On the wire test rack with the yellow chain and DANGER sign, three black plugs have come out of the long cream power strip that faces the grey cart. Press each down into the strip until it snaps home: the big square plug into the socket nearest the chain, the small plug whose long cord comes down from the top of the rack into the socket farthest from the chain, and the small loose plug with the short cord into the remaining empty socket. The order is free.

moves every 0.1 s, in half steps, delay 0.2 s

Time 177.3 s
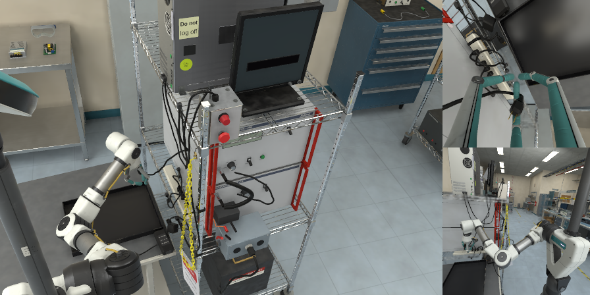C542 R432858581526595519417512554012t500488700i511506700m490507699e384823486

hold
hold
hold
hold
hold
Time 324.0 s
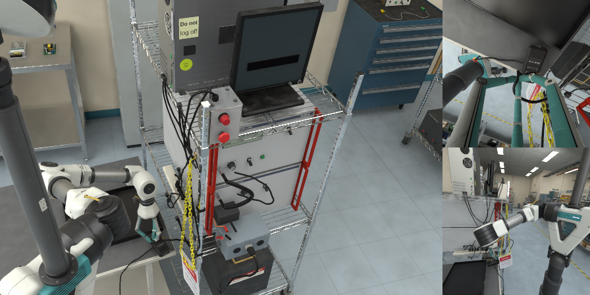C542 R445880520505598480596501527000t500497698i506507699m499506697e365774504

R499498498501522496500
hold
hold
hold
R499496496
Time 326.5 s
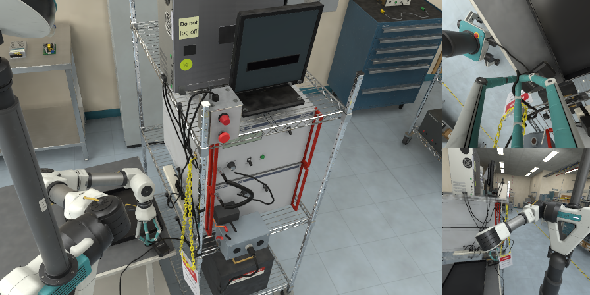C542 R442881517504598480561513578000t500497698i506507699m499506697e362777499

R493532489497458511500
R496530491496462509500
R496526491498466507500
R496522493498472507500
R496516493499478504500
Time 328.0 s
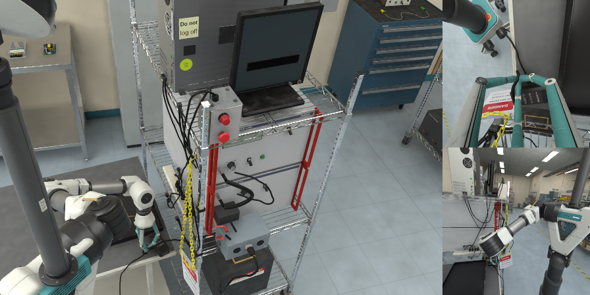C542 R440890515503598478520521596000t500497698i506507699m499506697e363785495

hold
Rt500537480i454470468m540472471
Rt500528486i465476478m530478481
Rt500508496i486488493m509490495
Rt500494501i502498500m493499502
Rt500493501i504499500m490501502
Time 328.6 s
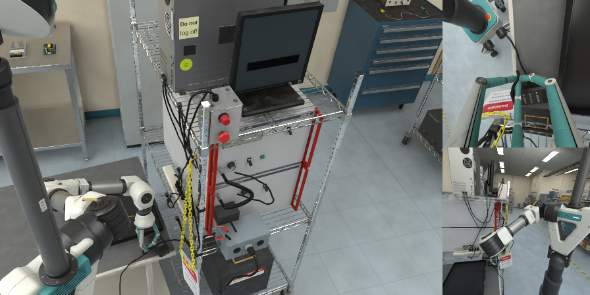C542 R440890515503598478520521596000t500496698i506507699m499505697e363785495

Rt500493502i505500500m490501502
Rt500495501i506500501m493503502
Rt500497500i508501501m493503501
Ri508501501m494503501
Ri507501501
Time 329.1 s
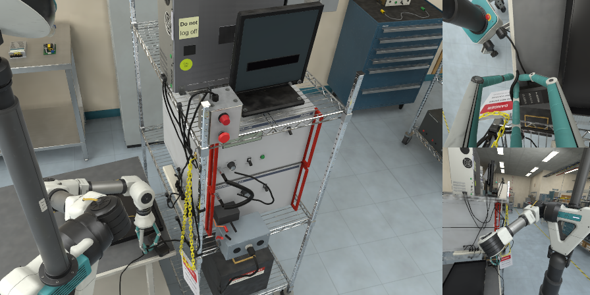C542 R440890515503598478520521596012t500487700i508507699m489506700e363785495

Rt500497500i502502500m498502500
hold
hold
Ri499500500
hold
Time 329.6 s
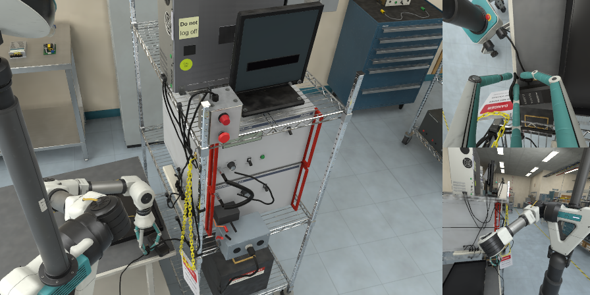C542 R440890515503598478520521596023t500483699i516509700m484509700e363785495

Rm499500499
hold
hold
hold
R499472504500496500500m500500501
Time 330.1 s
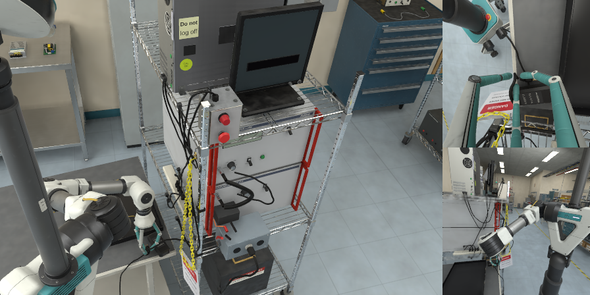C542 R440890515503598478520521596022t500483699i515509700m484509699e363785495

R498448509501492502500
R495436512502490501500
R496440509503488503500m500499500
R497458505
hold
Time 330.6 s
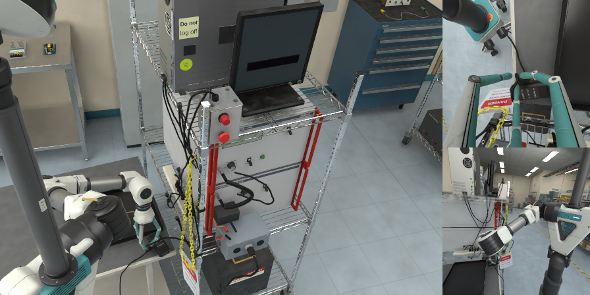C542 R440883516503598479516520597023t500483699i515509700m484510700e362782496

Rm501498500
Rm502498500
Rm502498499
Rm503498499
hold
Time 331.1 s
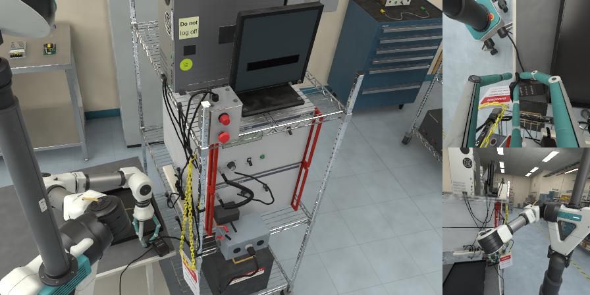C542 R440880517502598480513520597023t500483699i515509700m483509700e361779496

hold
R499496498
R496496499m503499499
R492496500 B498500499
R488498501500498500500 B496499498
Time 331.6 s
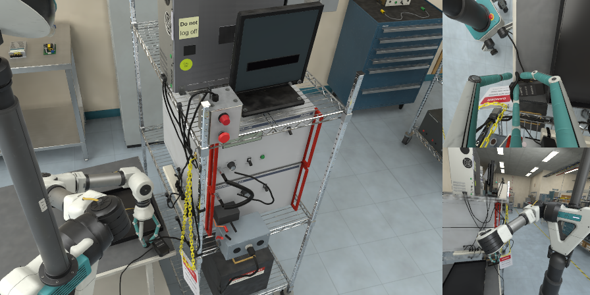C542 R440880517502598480513520597022t500483699i515509700m484509700e361779496

R486498502 B495499497
R483498505m502498499 B494499497
R475498507500498500500 B493498497
R471496508m502498499 B492498496
R467498509e487488491 B491498495
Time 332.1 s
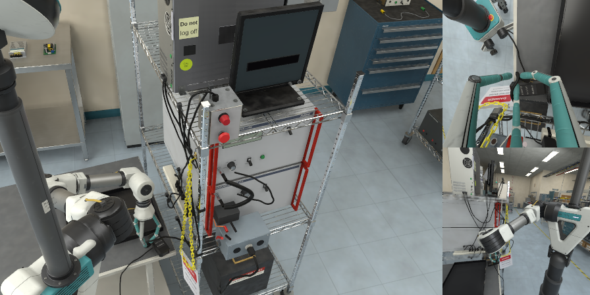C542 R440880517503598479513520597022t500483699i515509700m485509699e362779495

R463498510500498500500e487486491 B490498495
R460498511500496500500m501499499 B489498494
R456496513 B488498494
R452496514502496499500 B488497493
R448496515502496499500m500499500 B487497493
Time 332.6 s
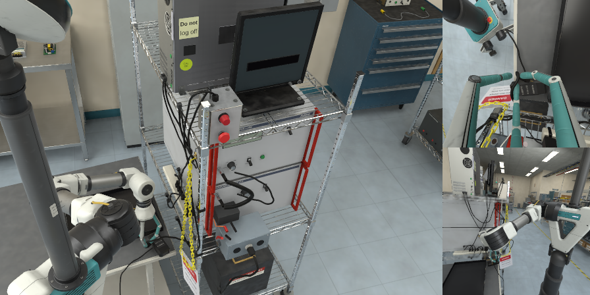C542 R441880517503598479513520597021t500483699i515509700m486508699e365777491

R446498516500496500500 B486497492
R445498517501496502500 B485497492
R443496518501496502500 B485496492
R439498520501496502500m500499500 B484496492
R439498520500496500500 B483496492
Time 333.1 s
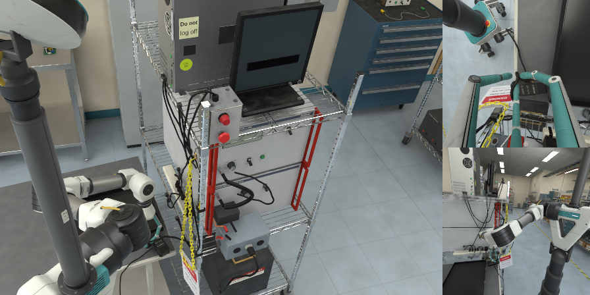C542 R441880516503598479513520597022t500483699i515509700m485508699e370774485

R437498521500494500500 B483497491
R435496520e483486481 B483497491
R433496521502494499500e483484483 B483496491
R433496520 B483496491
R435498520500494500500m500500501 B483496491
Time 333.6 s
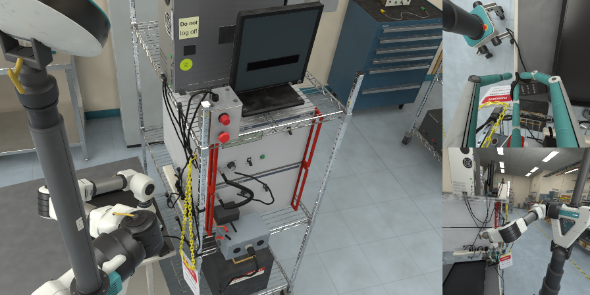C542 R442880517503598479513520597022t500483699i515509700m485508699e377772477

R435498520 B483497491
R433498521500494500500 B483496491
R435496521 B484496491
R435496521501496502500m501499499 B484496492
R439498520501496502500 B484497492
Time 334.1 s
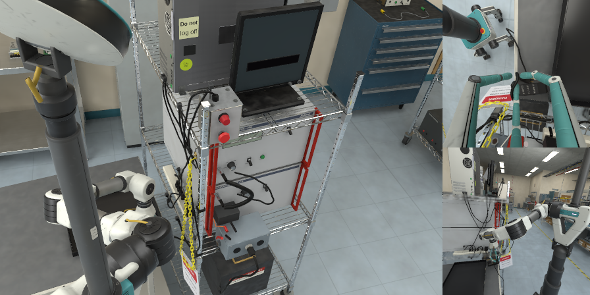C542 R442880517503598479513520597022t500483699i515509700m485509700e385770471

R440498518501496502500 B484497492
R442496516500496500500 B485497492
R443496515500496500500 B486497492
R446498517500496500500 B487497493
R448498516500496500500e497494499 B488497493
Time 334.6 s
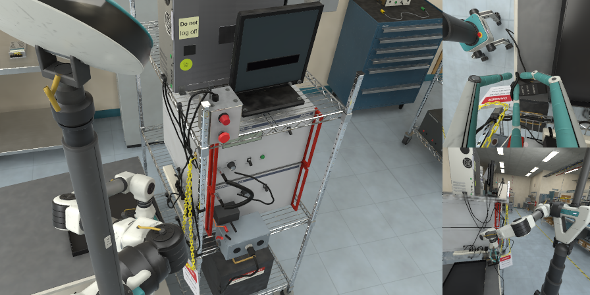C542 R441880517503598479513520597022t500483699i515509700m485509700e393769465

R452498515500496500500 B488497494
R456496513 B489498494
R459496512501496502500 B490498495
R463496510 B491498495
R467498509 B492498496
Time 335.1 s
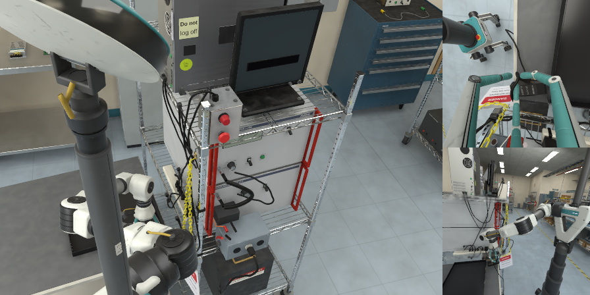C542 R441880517503598479513520597022t500483699i515509700m485509700e400768461

R472498506502498499500m501499499 B493499496
R476498505 B494499497
R479496503 B496499498
R484496503500498500500 B497499498
hold
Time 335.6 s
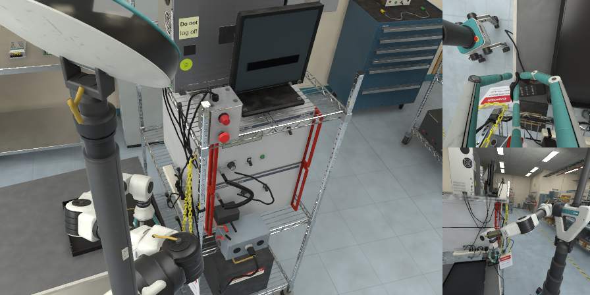C542 R440880517503598480513520597022t500483699i515509700m484509699e404768458

R494498501
hold
Rm502498500
R498496496
Rm503498499
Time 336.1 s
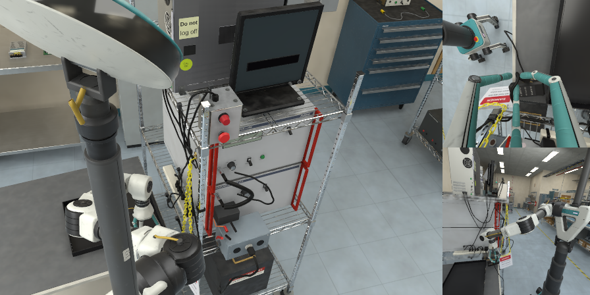C542 R439880518503598479512520597023t500483699i515509700m484509699e405768458

hold
hold
Rm503498499
hold
R502502490
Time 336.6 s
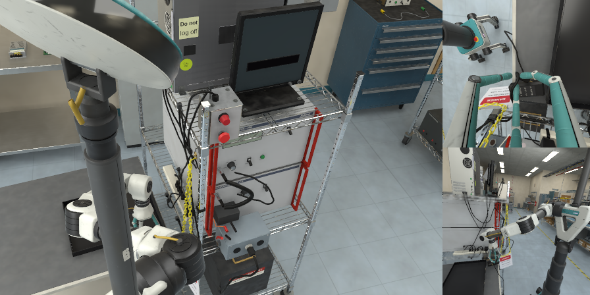C542 R439880518503598480512520597022t500483699i515509700m484509700e405768458

R507516472m504498499
R509530460
R510542457
R508546465
R507546477
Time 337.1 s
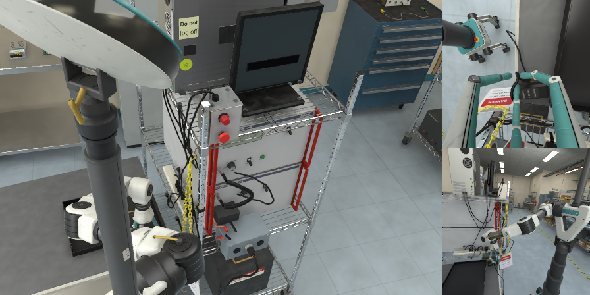C542 R440883514503598479512520597021t500483699i515509700m486509699e405769457

R504538485
R501524493m501499500
hold
R501504497m499500500
Rm499501500
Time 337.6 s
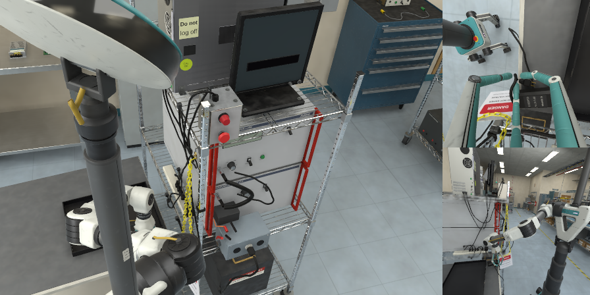C542 R441890511503598479512520597020t500483699i515509700m487507699e405774455

R501498497m498501500
hold
hold
R498496501t500499500i501501500m498501501
R497496504t500497500i502501500m497502501
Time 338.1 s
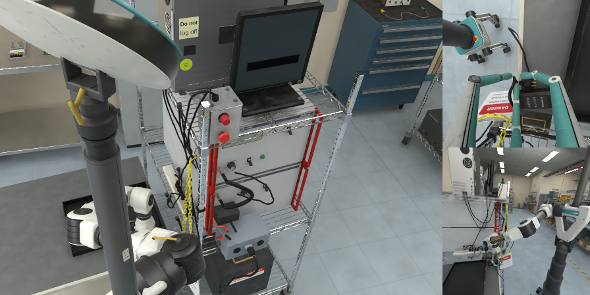C542 R441891511503598479512520597021t500483699i515509700m486508699e406774455

R496498506t500492500i507504500m493504500
R496498506t500498500i502501500m498501500
R498498505t500495500i505503500m494503500
R498496505t500498500i502501500
R498496505t500492500i507504500m492505500
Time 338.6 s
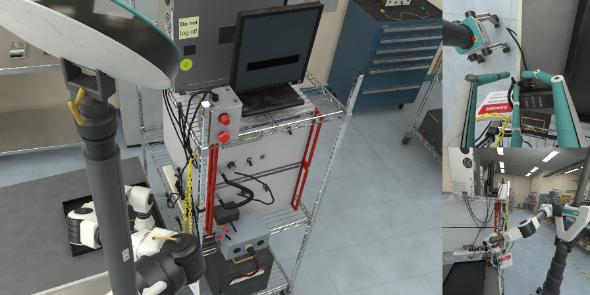C542 R441891512503598479512520597031t500478699i519511700m481511700e406775456

R497494504m493504500
Rm494504500
Rm496503500
hold
hold
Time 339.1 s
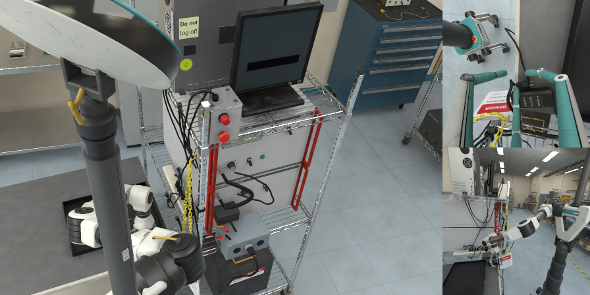C542 R440891513503598479512520597049t500469700i526515700m473516700e406775456

hold
Rm499500500
R500496500
R494482505
R486464513
R488448517m500499500e497470512
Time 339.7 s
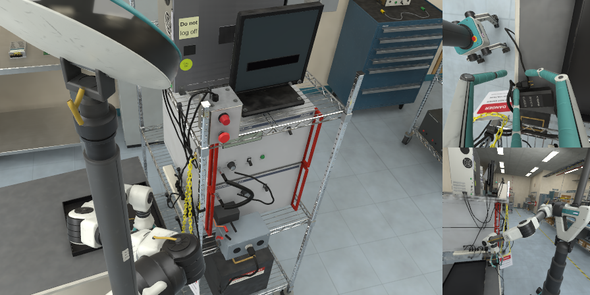C542 R440890513503598480512520597050t500469700i527515700m472516699e406775456

R494442514
R500446509
R503452505m500499500
R503466501m501499500
hold
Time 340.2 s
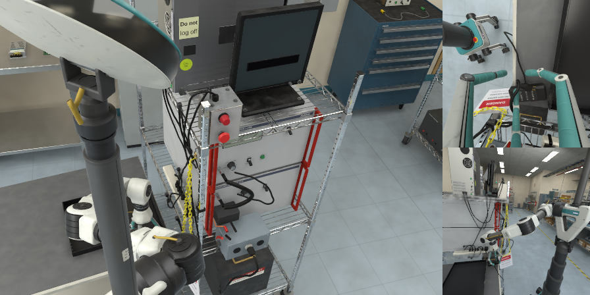C542 R438883516503598480512520597050t500469700i527515700m473516699e405770457

hold
hold
R501496497
Rm501499500
hold
